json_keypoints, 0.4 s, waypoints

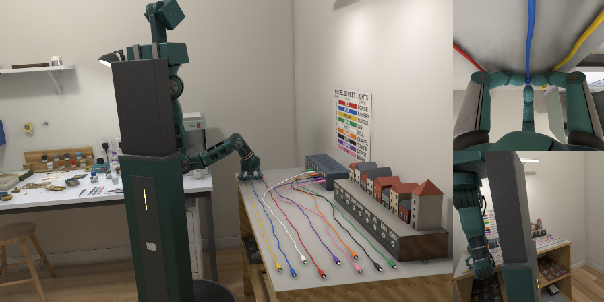R 340 -228 7, 50 30 -81, -10 95 29, 14, tips 0 -16 137, 13 8 136, -13 8 137. Base. Camera -1257 -938 572, 86 45 -24, 45 -89 -7
{"arm": {"points": [279.5, -263.8, 104.3, 341.5, -243.8, 2.1, 338.2, -211.4, 12.1], "thumb": [0.0, -15.6, 136.9], "index": [13.1, 7.6, 135.7], "middle": [-13.2, 7.6, 136.7]}, "base": [0.0, 0.0, 0.000]}

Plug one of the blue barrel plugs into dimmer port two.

{"arm": {"points": [280.0, -264.1, 100.3, 341.5, -239.6, -0.5, 339.1, -216.5, 6.6], "thumb": [0.0, -10.6, 136.9], "index": [10.0, 5.5, 136.5], "middle": [-8.2, 4.6, 136.7]}, "base": [0.2, 0.0, 0.000]}
